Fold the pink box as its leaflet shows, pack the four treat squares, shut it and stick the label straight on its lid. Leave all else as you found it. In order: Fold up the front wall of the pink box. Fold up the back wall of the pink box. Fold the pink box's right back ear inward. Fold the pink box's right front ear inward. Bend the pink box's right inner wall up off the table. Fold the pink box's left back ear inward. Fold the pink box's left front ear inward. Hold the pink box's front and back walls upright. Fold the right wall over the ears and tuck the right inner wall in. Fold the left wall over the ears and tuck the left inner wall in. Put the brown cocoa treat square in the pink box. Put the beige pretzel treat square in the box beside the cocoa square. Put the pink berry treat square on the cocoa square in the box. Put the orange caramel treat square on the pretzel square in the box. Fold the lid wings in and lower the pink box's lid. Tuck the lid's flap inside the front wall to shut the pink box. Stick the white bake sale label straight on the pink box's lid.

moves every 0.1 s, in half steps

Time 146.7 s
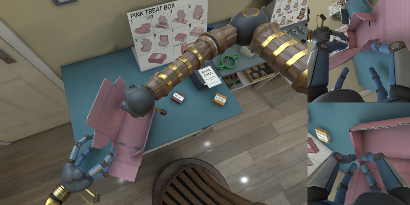C567 R483666323487592537407501464022t500480679i521500679m500522679r479500679e579589354 L449669270552534578545567441111t500565679i565500679m500435679r435500679e503671170

R503506473469514493500t500501499i497500499m500497499r503500499
R496518474469514493500t500503500i496500500m500496500r504500500
R493528477471514492500t500504501i496500501m500497501r504500501
R491536478471514492500t500504500i497500500m500496500r503500500
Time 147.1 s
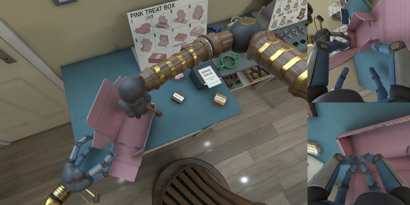C567 R482671317496599516403500474017t500482679i518500679m500519679r482500679e579596352 L449669270552534578545567441111t500565679i565500679m500435679r435500679e503671170

R491538478472514494500t500501499i497500499m500498499r503500499
R493548483479510495500t500501500i499500500m500498500r501500500
R496554491486506497500
R500548496e500524489
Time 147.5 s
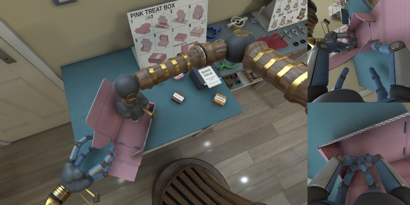C567 R481682313500600502402501481014t500483679i517500679m500517679r483500679e579605348 L449669270552534578545567441111t500565679i565500679m500435679r435500679e503671170

R501536497498502501500t500499500i501500500m500501500r498500500e500514494
R502526499
R502524499t500498500i502500500
R503524501i503500501m501502501
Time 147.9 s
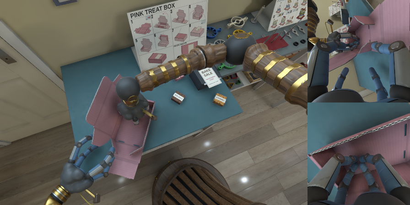C567 R481684313499600502402500481014t500483678i516500678m499517678r483500678e579607347 L449669269552534578545567441111t500565679i565500679m500435679r435500679e503671170

R503524501
Rt500498502i503501502r497500501
Rt500497502i504501502m501503502
hold
R503526501m501504502r496500501 L500500500
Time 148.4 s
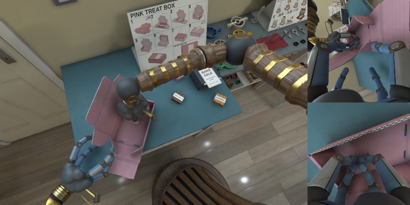C567 R481684313499600502402500481014t500483678i516500678m500517678r483500678e579607347 L449669269552534578545567441111t500565679i565500679m500435679r435500679e503671170

Ri505501502e500504494 Le497490499
Rt500496503i505501503r495500502e501500491 Le501480497
Ri506501503e500498489 L500500500e504474499
Rt500495503m502505502e499496487 Le504472500
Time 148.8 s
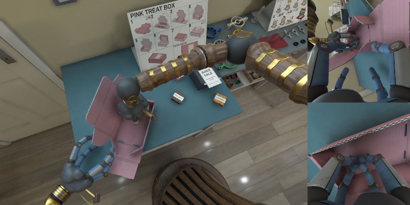C567 R481684313500600502402500481014t500483678i517500678m500517678r483501678e579605347 L449669269552534578545567441111t500565679i565500679m500435679r435500679e503667170

Ri506501504m502505503r494499502e501492487 Le504466500
Rt500494503i507501504e501490485 Le504462500
Re501488485 Le504460500
Ri508501504m502506503r494499502e501488485 Le504460500
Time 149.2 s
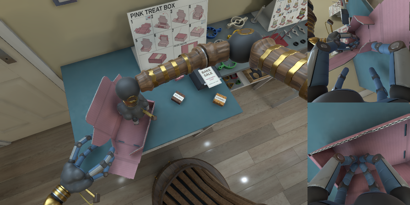C567 R481684313500600502402500481014t500483678i516500678m499517678r483500678e579600345 L449669269552534578545567441111t500565679i565500679m500435679r435500679e505659169

Rt500494503r493499502e501488485 L500500500e503460501
Rt500493504r493499503e501490485 Le500462500
Ri509501505m502507504e499492486 Le500466500
Re499494486 Le500470500
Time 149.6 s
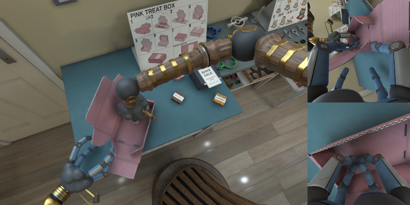C567 R481684313500600502402500481014t500483678i516500678m499517678r483500678e578595343 L449669269552534578545567441111t500565679i565500679m500435679r435500679e506651169

Rt500492504i510501505m503508504r492499503e499498487 L503498501e500476500
R503524501t500492504 Le498484501
Ri511502505 L500498500
Rm503509504
Rt500492505
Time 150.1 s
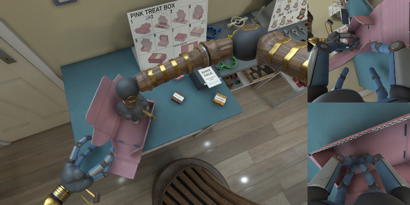C567 R481684313500600502402500481014t500483678i516499678m500517678r483500678e578593342 L449669269552534578545567441111t500565679i565500679m500435679r435500679e506648169

Rt500491505i512502505m503510504r492500503
Rr492500503
Ri512501505m502509504
Rt500490504
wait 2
Rt500490505
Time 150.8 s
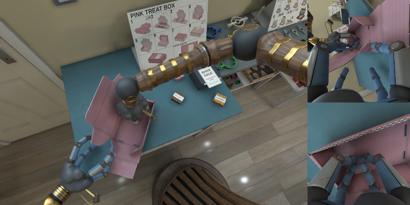C567 R481684313500600502402500481015t500483678i518500678m501518679r482500679e578593342 L449669269552534578545567441111t500565679i565500679m500435679r435500679e506648169

Rt500489505 Le500496506
Ri512502506
Rm501510505
hold
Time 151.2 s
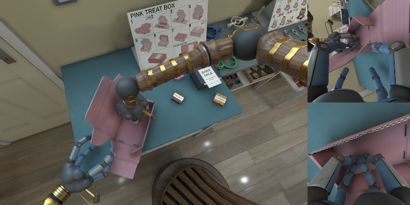C567 R481684313500600502402500481015t500483678i518500678m501518679r481500679e578593342 L449669269552534578545567441111t500565679i565500679m500435679r435500679e506647170

Ri513502506
Rt500488505m500510505
Ri513502506 Le501500508
R506526500
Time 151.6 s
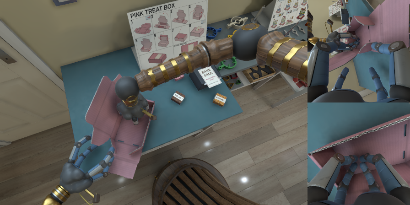C567 R480684313499600502402500481015t500482679i518500678m501517679r481499679e578593342 L449669269552534578545567441111t500565679i565500679m500435679r435500679e506647170

hold
Ri514502506m500511505
Rt500488505r493501502 L498500494
L496498484
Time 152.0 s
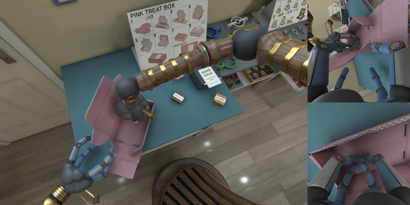C567 R480684313499600502402500481015t500482679i518500678m501517679r481500679e578593342 L449669269552534578545567441111t500565679i565500679m500435679r435500679e507647171

Rm499512504 L493496466
L492496441500498500500
Rm499512505 L507498435500490500500
Ri515502507r494500503 L537498451500478500500e586506456
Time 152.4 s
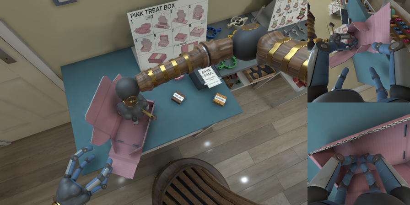C567 R481684313499600502402500481016t500482678i517500678m500518679r481500679e578593342 L449668257548534581548567443111t500565679i565500679m500435679r435500679e512648168

L564500471500468500500e621502440
Rr495500503 L577502479500462500500
L573500495502466499500
Rt500489505i516502507 L562500534502480499500
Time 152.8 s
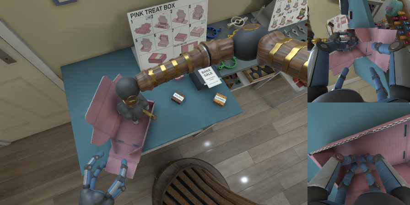C567 R481684313499600502402500481018t500481679i518500679m501519679r481501679e578593342 L463669255527535590560567456111t500565679i565500679m500435679r435500679e539646155

L551502560501490497500e539490474
Rt500490504r495499502 L538502569
L528502566500498500500
Rt500491504 L522500562
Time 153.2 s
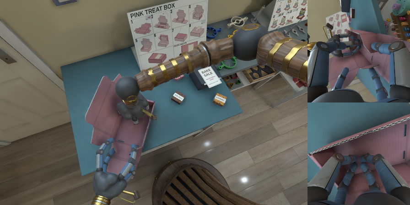C567 R481684313499600502402500481018t500481679i518500679m501519679r481501679e578593342 L471669270524535591562566458111t500565679i565500679m500435679r435500679e543645152

Rm498510505 L521500559
Rt500492504i517502507 L517500549
L513500540
Rr496499502 L509500535
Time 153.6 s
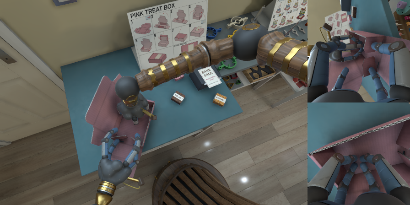C567 R481684313499600502402500481018t500481679i518500679m501519679r481500679e578593342 L474669279524535591562566458111t500565679i565500679m500435679r435501679e541646153

Rt500493503m498510504 L508498527
Rr496499501 L504498516r501499500
hold
Rt500494503i517501506 Lr501499499
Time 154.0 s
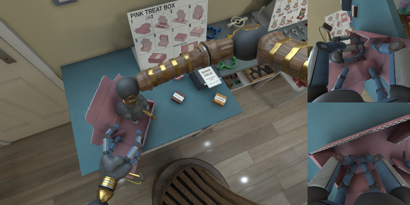C567 R481684313499600502402500481018t500481679i518500679m500519679r481500679e578593342 L475669282524535591562566458111t500565679i565500679m500435679r436501679e539646154

Rr496498501 Lr500498499
Rm497509504
Rt500495503r497498501
R504522499 L495500498
R504512499 L487498494
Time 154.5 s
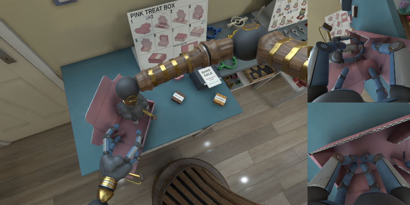C567 R481684313500600502402500481018t500481679i520501679m500519679r481500679e578593342 L474669282524535591562566458110t500565679i565500679m500435679r436500678e539646154

R504508499 L477498496500504500500r498499501
R504508499500502500500i513500506 L471498503500510500500
R506510498500504500500t500497502m499507503r499500501 L467500509502516499500
R506510498502506499500i510499505m500505502r501501500 L466500513502522499500
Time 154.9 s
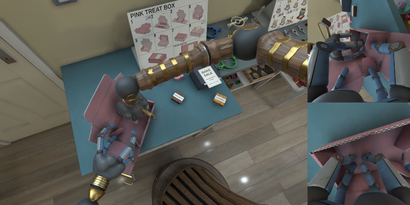C567 R481684314500600501402500482024t500479681i523502680m497522681r478499680e579593342 L469669282530534589559566454110t500565679i565500679m500435679r437501679e532648159

R505510496502508499500t500499501i509498505m501503502r503501499 L467500515501526502500r496497501
R503512497502508499500t500500499i508497504m502502501 L466500517499528503500
R504512499502508499500t500501499i508496503m503501500 L467498519500530500500r495497501
R506512498500508500500t500502499i507495503m504500500 L467498521500530500500
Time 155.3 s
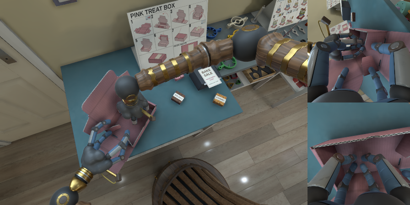C567 R481684314500600501401500488024t500479680i521503680m497522681r481500679e579594342 L463669286548534581549566443110t500565679i565500679m500435679r437501679e514648169

R505512496500508500500t500502499m504500500 L471498520501528502500t500500499r494497500
R505510496502506499500t500502498i507495503m504499500 L477498518501524502500
R505514496502504499500t500502499 L484498508500516500500r495497500
R505522496m503499500 L495498493498508501500
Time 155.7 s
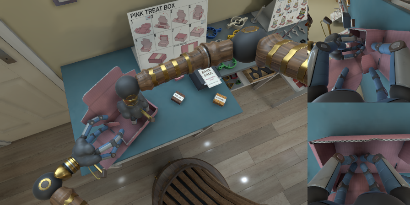C567 R481684314499600501400499493018t500481679i519500679m499520679r481500679e580595341 L458669289561534572539566436111t500565678i565500679m500435679r435500679e500646178

R505524496i508497504 L496498480t500500501
Ri508498504 L488500470499500503500
R506524498 L474500461r501500500
Rt500499500r501501500 L466498451499500503500r503502500
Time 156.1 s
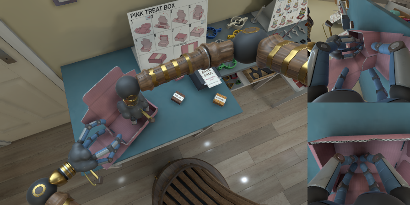C567 R481684314499600501400499494016t500482679i519499679m500519679r481500679e580595341 L455669282561535571537566435111t500565679i565500679m500435679r432498679e500646177

Rm503501501 L461496444497500503500
L462496440
Rt500499501i508499504 L469498443500506511500t500494500i494500500m500506500r505501500
L483504451503516529500t500489500i488500500m500511500r510500500
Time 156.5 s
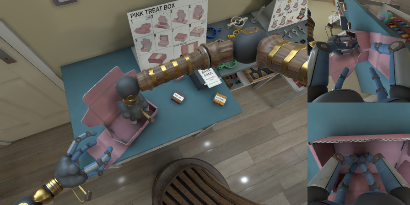C567 R480684313499600501400499494016t500482678i519499679m501518679r482500679e580595341 L447668270560538570534567434108t500563679i564500679m500436679r435500679e498645176

L493506455505524541500t500488500i488500500m500512500r512500500
Rm501502501r499500500 L497508454506528543500t500487500i487500500m500513500r513500500
Ri508499505 L497508454508528542500t500487500i487500500m500513500r513500500
Rt500498501m500502501 L497508454508526544500t500487500i487500500m500513500r513500500
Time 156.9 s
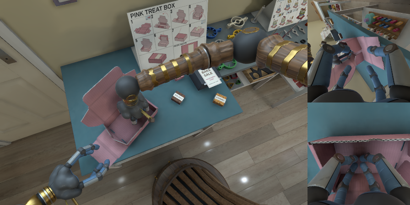C567 R481684313499600501400499494016t500483678i519500679m501518679r482500679e580595341 L445670259558553561498576435075t500546679i548500679m500452679r450500679e499646175

L499508458507522540500t500487500i487500500m500513500r513500500
Ri508499505 L499508464504518533500t500487499i487500499m500513499r513500499e508502482
Rt500497502 L500508472503516525500t500494499i488500499m500513499r514500499e505502479
Rm500502502 L499508470504516526500t500495500i494500500m500506500r506500500e507502480
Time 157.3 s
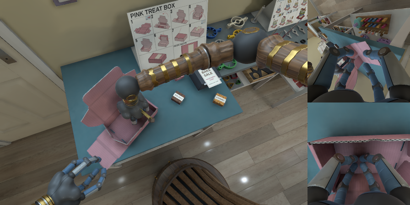C567 R481684313499600501400499493015t500483678i518500679m501518679r482500679e580595341 L444673251552564556471575441045t500531678i532500679m500467679r466500679e502646171

L499508470504516526500t500497500i496500500m500505500r505500500e511504483
L501506474504514522500t500497499i495500498m500504498r504500498e512502487
Ri509500505m499503501 L501504485503508514500t500499500i498500500m500502500r502500500
Lt500497499i495500498m500505498r505500498
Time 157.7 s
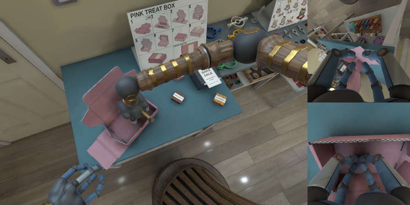C567 R481684313499600501400499493015t500482679i518499679m501517679r482500679e580595341 L444674246546570554454571447036t500528678i527500678m500473678r472500678e505647168

Rt500496502 Lt500491496i487500494m500513494r513500494
Ri510500505m499503501 L500500500t500500501i501500501m500499501r500500501
Lt500503502
hold
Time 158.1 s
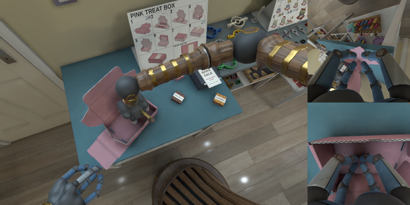C567 R481684313500600500400500493016t500483679i517500679m500518679r482500679e580595341 L444674246546571554454571447031t500526678i524500678m500475678r475500678e505647168

Rt500495502
Ri511500505
Rm499503502 Li501500500
Le493500492
Rt500495503
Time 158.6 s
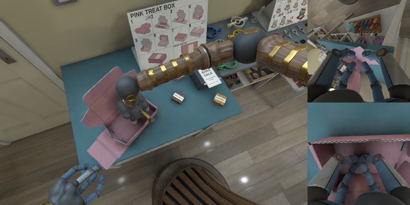C567 R481684313499600501400500493016t500482678i518500678m500518679r482500678e579595341 L444674246546571554454571447036t500528679i528500679m500473679r473500679e504647168

Rr500500501
Rt500494503i512500505
Rm498504502 Le492500490
hold
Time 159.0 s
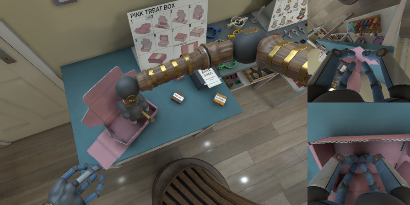C567 R481684313500600501400500494016t500482678i518500679m501518679r482500679e579595341 L444674246546571554454571447036t500528679i528500679m500473679r473500679e504647167

hold
Ri512501506 Le491498488
Rt500493503
L501500497498500501500e490498485
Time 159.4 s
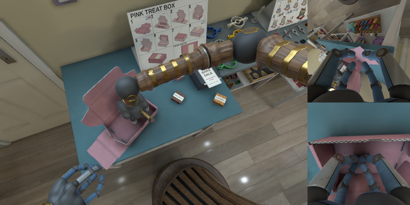C567 R481684313500600501400500493016t500482678i518500679m501518679r482500679e579595341 L444674246546571554454571447036t500528679i528500679m500472679r473500679e503647165

Le489498483
Rr499500501 L500500500500500500500
Rm497505502 Le490498485
Le488498479
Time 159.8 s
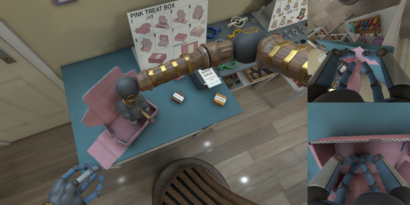C567 R481684313499600501400500493016t500482678i518500679m500518679r482500679e579595341 L444674246546571553453571447036t500528679i528500679m500472679r473500679e502647162

Le487496477
Rr498500501 Le487496477
Le484496474
Le482494470
